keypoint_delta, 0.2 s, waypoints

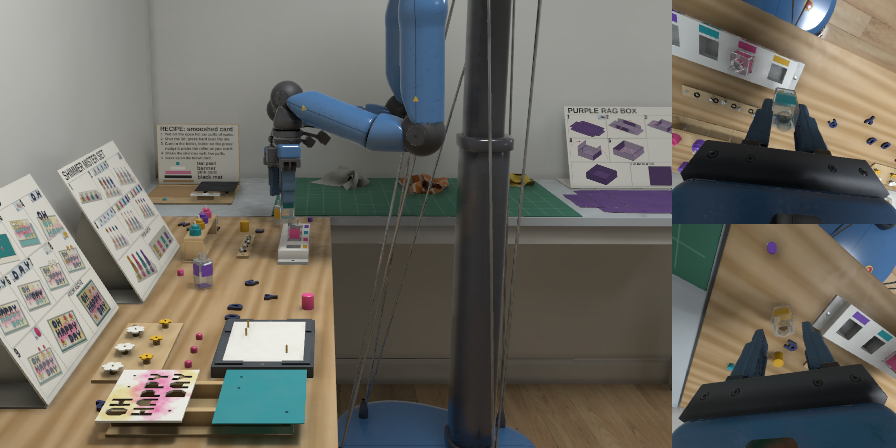R -143 440 2180, 0 100 0, 68 0 -73, 48. L -109 382 1850, -1 100 -1, 19 -1 -98, 31. Base. Camera 536, 0 23 97, 100 -1 0

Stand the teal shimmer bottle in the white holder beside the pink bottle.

R500500500 L502497554498500507505500497 B500500500
